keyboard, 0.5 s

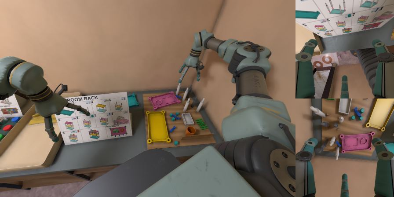R 269 411 616, -9 99 -5, -97 -7 24, 142, tips 0 -82 147, 71 41 147, -71 41 147. L -355 397 253, 0 100 0, 88 0 47, 142, tips 0 82 147, 71 -41 147, -71 -41 147. Base. Head -28 45. Camera 675, 0 71 70, 100 0 0

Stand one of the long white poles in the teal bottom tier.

R> d35 f2 w7 i1 e5 l3
